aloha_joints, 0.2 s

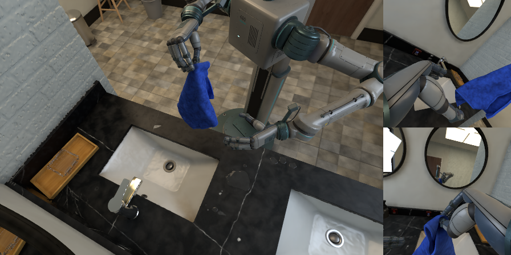R joints 143 27 70 110 63 40 -86, 502 146 1220, 24 62 -75, 90 15 41, 0, tips 17 32 120, 21 48 119, 4 45 122, -12 48 119, -28 50 106. L joints 108 125 63 131 -24 -26 13, 444 299 1022, 37 -91 -17, -93 -38 -1, 93, tips 15 10 122, 21 -103 119, 4 -105 123, -13 -106 119, -28 -102 98. Torso joints 766. Camera 719 540 1643, -22 -46 -86, -83 56 -9
[1.886, 2.185, 1.097, 2.289, -0.419, -0.450, 0.227, 1.00, 0.015, 0.010, 0.122, 0.021, -0.103, 0.119, 0.004, -0.105, 0.123, -0.013, -0.106, 0.119, -0.028, -0.102, 0.098, 2.499, 0.468, 1.223, 1.912, 1.099, 0.701, -1.498, 0.00, 0.017, 0.032, 0.120, 0.021, 0.048, 0.119, 0.004, 0.045, 0.122, -0.012, 0.048, 0.119, -0.028, 0.050, 0.106, 0.766]

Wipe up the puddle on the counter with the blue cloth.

[1.963, 2.137, 0.991, 2.246, -0.384, -0.455, 0.171, 0.89, 0.015, -0.002, 0.122, 0.021, -0.092, 0.122, 0.004, -0.093, 0.123, -0.013, -0.094, 0.119, -0.028, -0.094, 0.102, 2.497, 0.466, 1.222, 1.907, 1.101, 0.699, -1.500, 0.00, 0.020, 0.062, 0.105, 0.019, 0.031, 0.109, 0.005, 0.036, 0.116, -0.012, 0.048, 0.119, -0.028, 0.050, 0.106, 0.766]
